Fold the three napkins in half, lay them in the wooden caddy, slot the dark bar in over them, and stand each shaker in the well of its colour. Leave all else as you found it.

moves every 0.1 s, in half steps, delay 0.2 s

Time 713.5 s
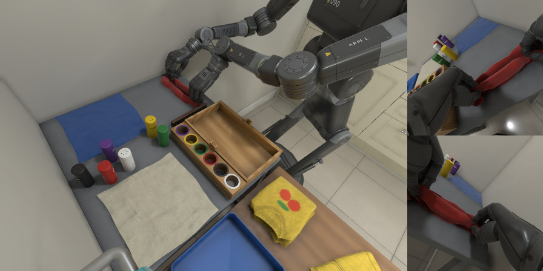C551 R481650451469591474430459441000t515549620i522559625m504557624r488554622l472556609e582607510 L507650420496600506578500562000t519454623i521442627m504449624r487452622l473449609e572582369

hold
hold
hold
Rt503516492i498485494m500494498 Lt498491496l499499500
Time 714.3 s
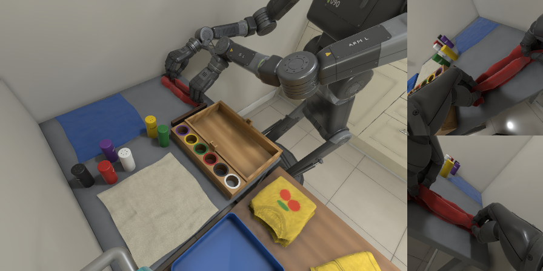C551 R481650451469591474430459441000t515548620i522559625m503557625r488554622l472556609e582607510 L507650420496600506578500562000t518456623i521442626m504449624r487450621l473448609e572582369

Rt501501500i499493498m500498499r500498500l500499500 Lm500498500
Rt501500500r500499500 Lt500504500i500498500m500497500r500496500l499495500
Rt501496501i499495498m500499499r500502500l500502500 Li500498500
Rt501491502i500498499m500501500r500505500l500505500
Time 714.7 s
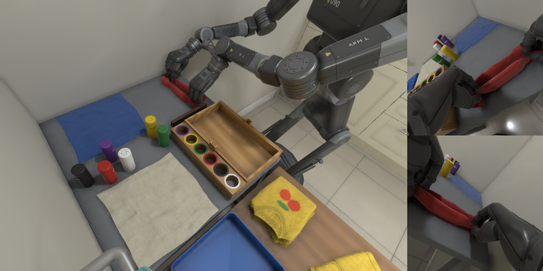C551 R481650451469591474430459441000t515547621i521559626m504558625r488553622l472555609e582607510 L507650420496600506578500562005t515464625i521443626m504443625r487443621l473441609e572582369

Rt501490503i500501500r500506500l500506500
Rt500489502i500504501m500504501r500506500l500506500 Lt500502500i500498500m500498500r500498500l500498500
Rt500494501
Ri500502500
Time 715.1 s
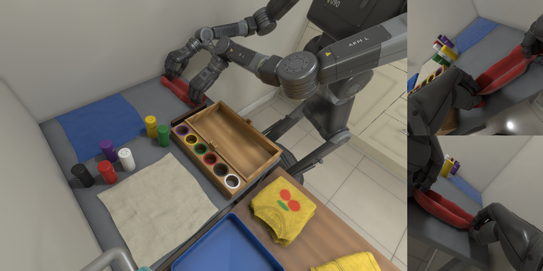C551 R481650451469591474430459441005t515537624i521558625m504558625r488558622l472560609e582607510 L507650420496600506578500562009t515466624i521441626m504441625r487440621l473438609e572582369

hold
Rt500498500i500502500m500502500r500503500l500502500 Lt500502500i500498500m500498500r500498500l500498500
L503496499
R501494498t500496500i500503500m500503500r500504500l500503500 L503492499499500502500t500503500i500497500m500497500r500497500l500498500
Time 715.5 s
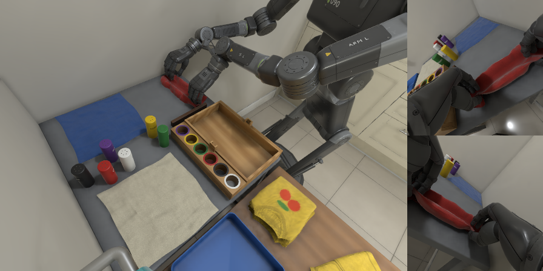C551 R481650451469591474430459441012t515533625i521561625m504561625r488561622l472563609e582607510 L507650420496600506578500562013t515467624i521440626m504439625r487439621l473436609e572582369

R501488498 L501488498500502504500t500502500
R501482498t500497500i500503500m500503500r500503500l501503500 L501484498501502506500t500502500i500498500m500498500r500498500l500498500
R503480499t500498500i500503500l501503500 L501482498501502506500e504504490
R504480498t500497500i500503500m500503500r500503500l500504500 L501480498501502506500t500502500i500498500m500499500r500499500l500498500
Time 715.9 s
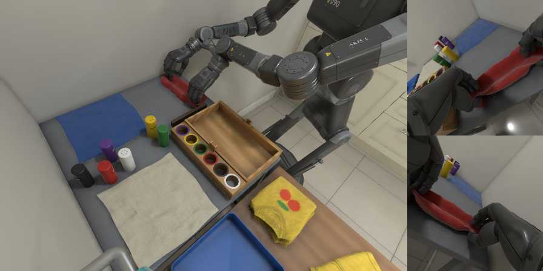C551 R481649451469591474430459441019t515529625i521564625m504564625r488565622l472566609e582607510 L507649420494600505579501562019t515470624i521436626m504436625r487435621l473434609e572582368

R502480497t500497500i500503500 L504482498501502506500t500501500m500499500
R499480497t500497500i500503500m500503500r500503500l500503500 L502482497501502506500t500501500r500499500
R496480495t500497500e496502495 L500482496
R493478493t500497500i500503500m500503500r500503500l500503500e494502491 L497482493502502504500m500499500
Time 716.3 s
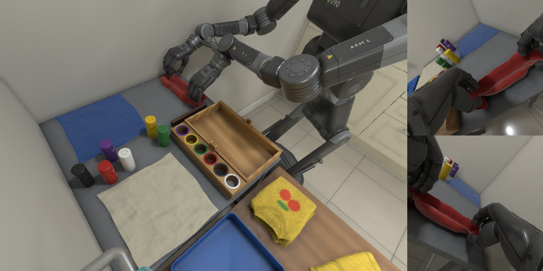C551 R481646451469591474430459441026t515526625i521568625m504567625r488568622l472570609e582607510 L507646420491599506579504561022t515472624i521435626m504435625r487434622l473432609e572583366

R490478489t500497500m500503500 L494482491502502504500
R489478488t500497500i500503500m500503500r500503500l500503500 L493480488501502506500
R488480485 L493480488501502506500
R486480484t500497500i500503500m500503500r500503500l500503500 L491480487504502505500t500501500l500499500
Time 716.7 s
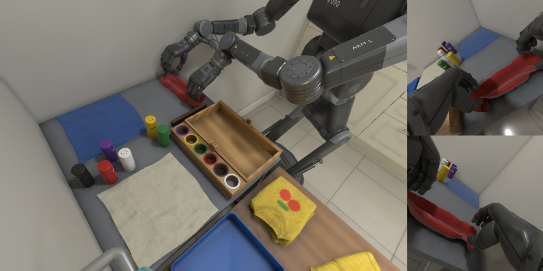C551 R479642450469591474430459441033t515523624i521571625m504571625r488572622l472573609e581607509 L506643419488599507580505560023t515472624i521434626m504434625r487434622l473432609e572582363

R484478485 L490480486504504505500
R486480484 L491482487
R492486490 L495488492501502503500
L499494497
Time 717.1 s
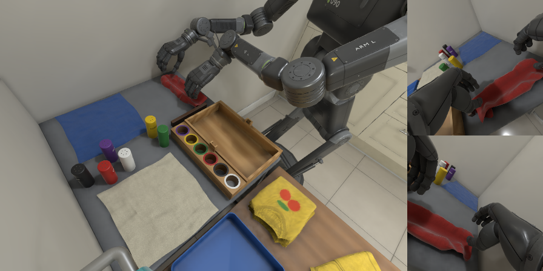C551 R476638447469591474431459441039t515520624i521574626m504574626r488575622l472577609e578607507 L504639417485598509581507558023t515473624i521434626m504434625r487434622l473431609e572581359

hold
hold
hold
hold
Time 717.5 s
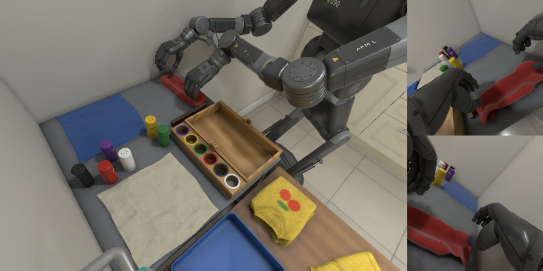C551 R475638446469591474430459441039t515520624i521574626m504574626r488575622l472577609e576606506 L503638416484598510581507558023t515473624i521434626m504434625r487434622l473431609e572580358

hold
hold
hold
hold
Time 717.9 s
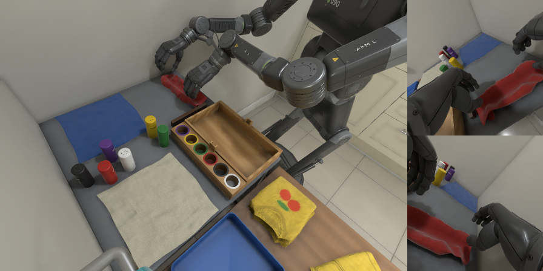C551 R475638446469591474430459441039t515520624i521574626m504574626r488575622l472577609e576606506 L503638416484598510581507558023t515473624i521434626m504434625r487434622l473431609e572580358

hold
hold
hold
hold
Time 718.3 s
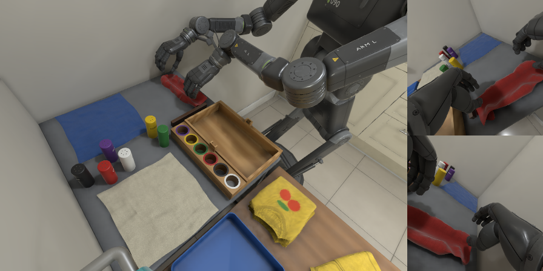C551 R475638446469591474430459441039t515520624i521574626m504574626r488575622l472577609e576606506 L503638416484598510581507558023t515473624i521434626m504434625r487434622l473431609e572580358

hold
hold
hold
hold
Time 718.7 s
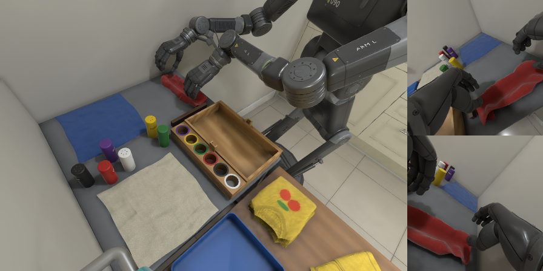C551 R475638446469591474430459441039t515520624i521574626m504574626r488575622l472577609e576606506 L503638416484598510581507558023t515473624i521434626m504434625r487434622l473431609e572580358

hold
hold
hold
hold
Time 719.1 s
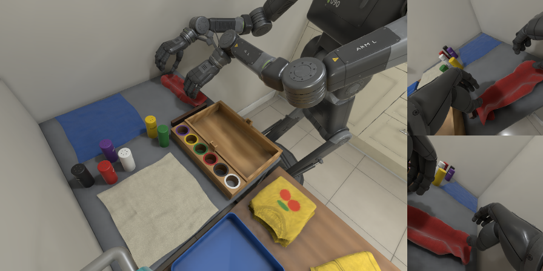C551 R475638446469591474430459441039t515520624i521574626m504574626r488575622l472577609e576606506 L503638416484598510581507558023t515473624i521434626m504434625r487434622l473431609e572580358

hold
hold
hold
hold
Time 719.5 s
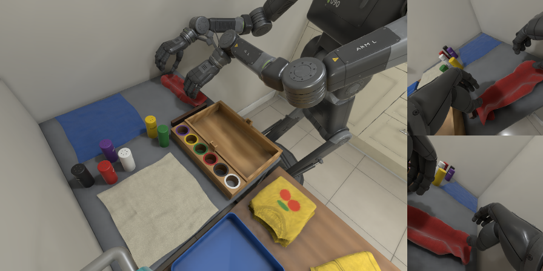C551 R475638446469591474430459441039t515520624i521574626m504574626r488575622l472577609e576606506 L503638416484598510581507558023t515473624i521434626m504434625r487434622l473431609e572580358

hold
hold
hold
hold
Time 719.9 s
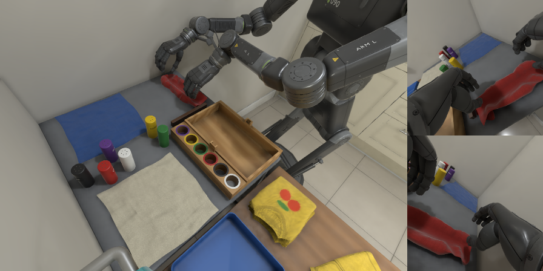C551 R475638446469591474430459441039t515520624i521574626m504574626r488575622l472577609e576606506 L503638416484598510581507558023t515473624i521434626m504434625r487434622l473431609e572580358

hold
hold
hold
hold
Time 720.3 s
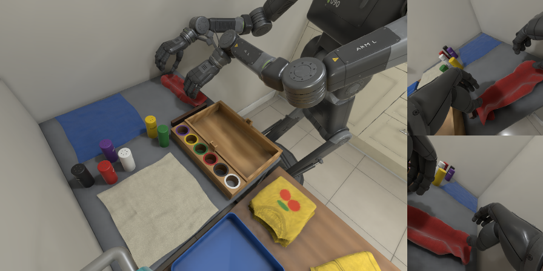C551 R475638446469591474430459441039t515520624i521574626m504574626r488575622l472577609e576606506 L503638416484598510581507558023t515473624i521434626m504434625r487434622l473431609e572580358

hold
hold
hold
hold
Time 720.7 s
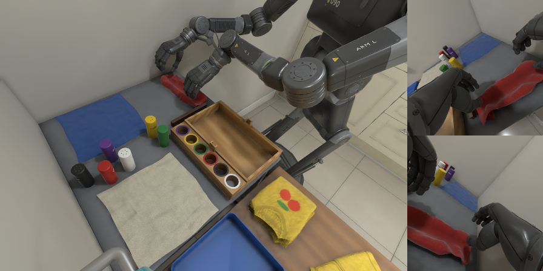C551 R475638446469591474430459441039t515520624i521574626m504574626r488575622l472577609e576606506 L503638416484598510581507558023t515473624i521434626m504434625r487434622l473431609e572580358

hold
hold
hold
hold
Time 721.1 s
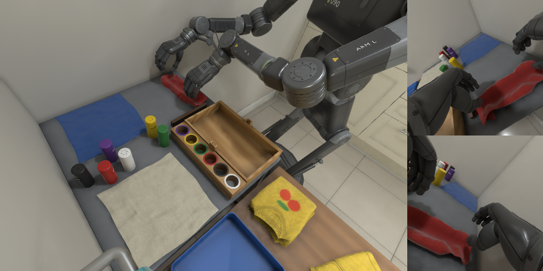C551 R475638446469591474430459441039t515520624i521574626m504574626r488575622l472577609e576606506 L503638416484598510581507558023t515473624i521434626m504434625r487434622l473431609e572580358

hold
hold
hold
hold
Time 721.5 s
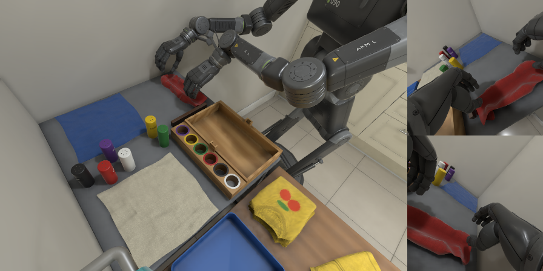C551 R475638446469591474430459441039t515520624i521574626m504574626r488575622l472577609e576606506 L503638416484598510581507558023t515473624i521434626m504434625r487434622l473431609e572580358

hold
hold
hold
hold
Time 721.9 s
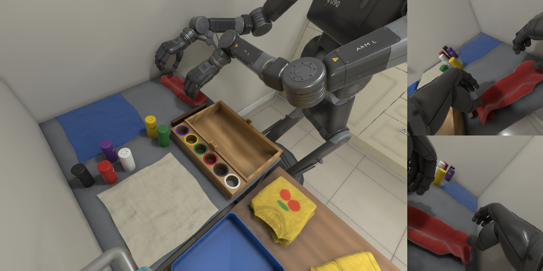C551 R475638446469591474430459441039t515520624i521574626m504574626r488575622l472577609e576606506 L503638416484598510581507558023t515473624i521434626m504434625r487434622l473431609e572580358

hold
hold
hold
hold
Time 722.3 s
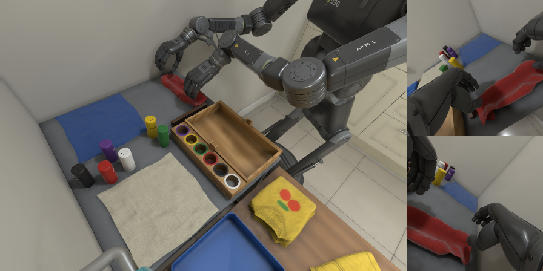C551 R475638446469591474430459441039t515520624i521574626m504574626r488575622l472577609e576606506 L503638416484598510581507558023t515473624i521434626m504434625r487434622l473431609e572580358

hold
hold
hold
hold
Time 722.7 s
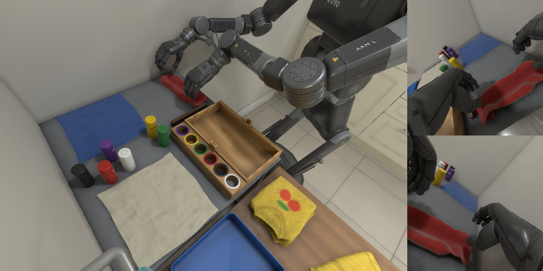C551 R475638446469591474430459441039t515520624i521574626m504574626r488575622l472577609e576606506 L503638416484598510581507558023t515473624i521434626m504434625r487434622l473431609e572580358

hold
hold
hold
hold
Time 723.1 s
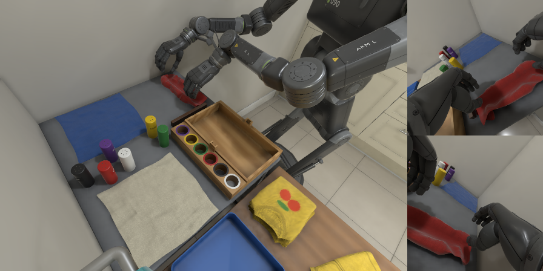C551 R475638446469591474430459441039t515520624i521574626m504574626r488575622l472577609e576606506 L503638416484598510581507558023t515473624i521434626m504434625r487434622l473431609e572580358

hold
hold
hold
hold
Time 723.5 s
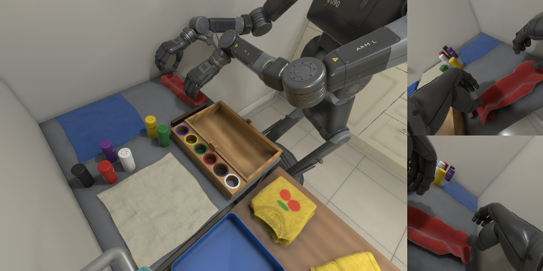C551 R475638446469591474430459441039t515520624i521574626m504574626r488575622l472577609e576606506 L503638416484598510581507558023t515473624i521434626m504434625r487434622l473431609e572580358

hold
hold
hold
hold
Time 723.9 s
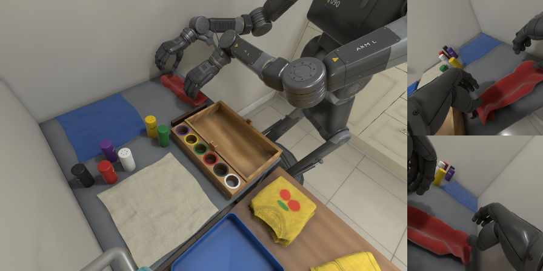C551 R475638446469591474430459441039t515520624i521574626m504574626r488575622l472577609e576606506 L503638416484598510581507558023t515473624i521434626m504434625r487434622l473431609e572580358

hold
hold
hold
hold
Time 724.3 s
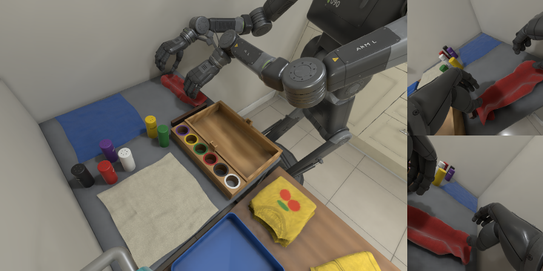C551 R475638446469591474430459441039t515520624i521574626m504574626r488575622l472577609e576606506 L503638416484598510581507558023t515473624i521434626m504434625r487434622l473431609e572580358

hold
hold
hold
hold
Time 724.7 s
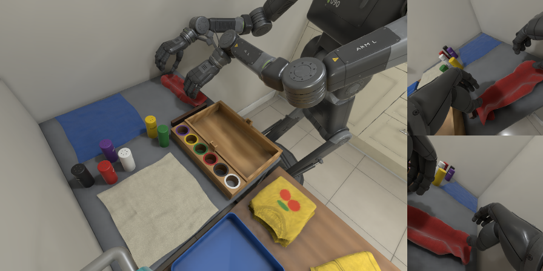C551 R475638446469591474430459441039t515520624i521574626m504574626r488575622l472577609e576606506 L503638416484598510581507558023t515473624i521434626m504434625r487434622l473431609e572580358

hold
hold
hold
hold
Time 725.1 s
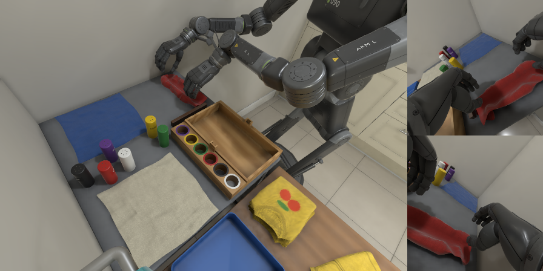C551 R475638446469591474430459441039t515520624i521574626m504574626r488575622l472577609e576606506 L503638416484598510581507558023t515473624i521434626m504434625r487434622l473431609e572580358

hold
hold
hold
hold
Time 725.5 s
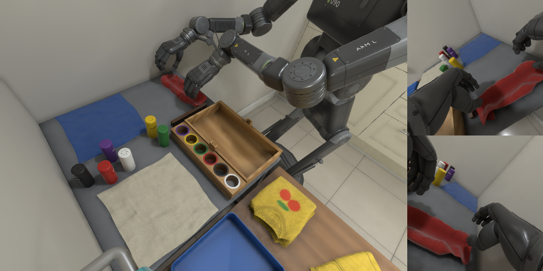C551 R475638446469591474430459441039t515520624i521574626m504574626r488575622l472577609e576606506 L503638416484598510581507558023t515473624i521434626m504434625r487434622l473431609e572580358

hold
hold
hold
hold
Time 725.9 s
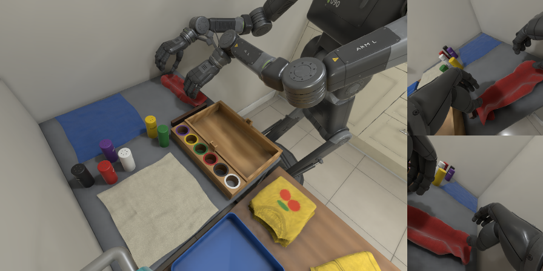C551 R475638446469591474430459441039t515520624i521574626m504574626r488575622l472577609e576606506 L503638416484598510581507558023t515473624i521434626m504434625r487434622l473431609e572580358

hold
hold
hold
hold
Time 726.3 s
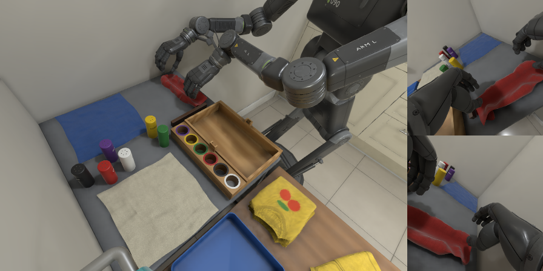C551 R475638446469591474430459441039t515520624i521574626m504574626r488575622l472577609e576606506 L503638416484598510581507558023t515473624i521434626m504434625r487434622l473431609e572580358

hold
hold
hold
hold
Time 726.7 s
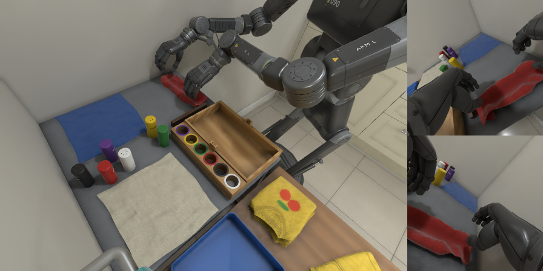C551 R475638446469591474430459441039t515520624i521574626m504574626r488575622l472577609e576606506 L503638416484598510581507558023t515473624i521434626m504434625r487434622l473431609e572580358

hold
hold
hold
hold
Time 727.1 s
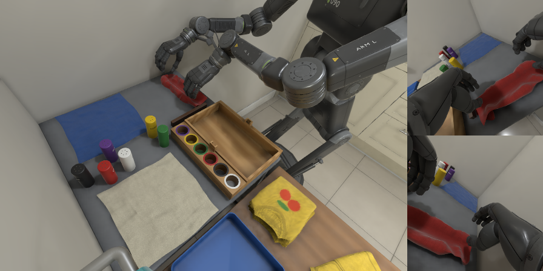C551 R475638446469591474430459441039t515520624i521574626m504574626r488575622l472577609e576606506 L503638416484598510581507558023t515473624i521434626m504434625r487434622l473431609e572580358

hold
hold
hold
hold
